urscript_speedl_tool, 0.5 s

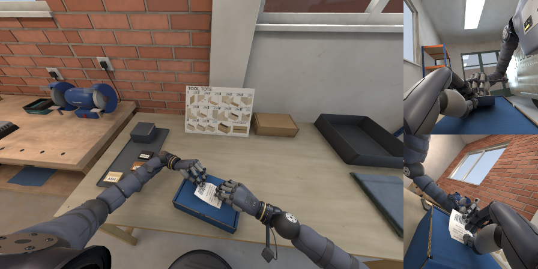R 68 524 215, -67 61 42, -52 -79 32, 8, tips 16 38 123, 21 60 125, 4 60 125, -13 60 121, -27 63 109. L -6 510 258, 64 41 -66, -58 81 -6, 0, tips 15 -40 124, 21 -50 125, 4 -53 125, -13 -53 121, -27 -49 110. Base. Head 11 43. Camera 616, 0 68 73, 100 0 0

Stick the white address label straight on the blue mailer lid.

speedl(in_tool([0.001, -0.005, 0.004, 0.00, 0.00, 0.00]), a=5) # right
rq_move(212) # right
set_thumb([-0.002, -0.010, 0.001]) # right
set_index([0.000, 0.000, 0.000]) # right
set_middle([0.000, 0.000, 0.000]) # right
set_ring([0.000, 0.000, 0.000]) # right
set_little([0.000, 0.000, 0.000]) # right
speedl(in_tool([0.000, 0.000, 0.000, 0.00, 0.00, 0.00]), a=5) # left
rq_move(255) # left
set_thumb([0.000, 0.000, 0.000]) # left
set_index([0.000, 0.000, 0.000]) # left
set_middle([0.000, 0.000, 0.000]) # left
set_ring([0.000, 0.000, 0.000]) # left
set_little([0.000, 0.000, 0.000]) # left
set_base([0.000, 0.000, 0.000])
set_head([0.00, 0.00])
